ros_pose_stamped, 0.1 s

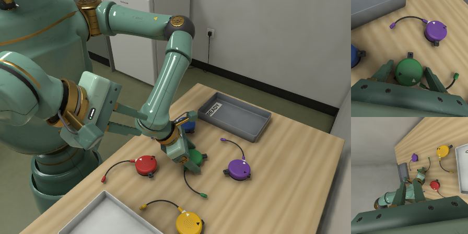R 554 -47 318, 28 71 -65, 4 -69 -72, 20. L 558 163 21, 41 39 -82, 68 -74 -1, 82. Camera 817 -285 638, -44 61 -66, 81 59 0
right_pose: {position: {x: 0.5541, y: -0.0470, z: 0.3182}, orientation: {x: -0.908, y: 0.035, z: -0.136, w: 0.394}}
right_gripper: {position: 0.0199}
left_pose: {position: {x: 0.5583, y: 0.1627, z: 0.0206}, orientation: {x: -0.890, y: -0.345, z: -0.276, w: 0.111}}
left_gripper: {position: 0.0820}

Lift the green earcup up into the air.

right_pose: {position: {x: 0.5543, y: -0.0470, z: 0.3179}, orientation: {x: -0.908, y: 0.035, z: -0.136, w: 0.394}}
left_pose: {position: {x: 0.5589, y: 0.1626, z: 0.0209}, orientation: {x: -0.890, y: -0.345, z: -0.276, w: 0.110}}
left_gripper: {position: 0.0420}
